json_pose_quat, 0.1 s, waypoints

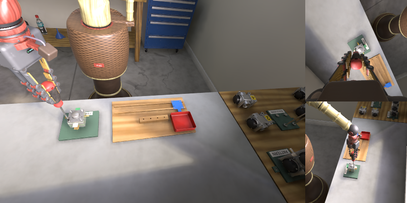R 636 -56 251, -3 0 -100, -92 40 2, 31. Camera 952 172 601, -61 17 -77, 12 98 13
{"arm": {"position": [0.636, -0.056, 0.251], "rotation": [0.011, 0.548, -0.837, -0.007], "gripper": 0.031}}

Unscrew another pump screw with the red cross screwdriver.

{"arm": {"position": [0.637, -0.055, 0.249], "rotation": [0.013, 0.757, -0.653, -0.004], "gripper": 0.022}}
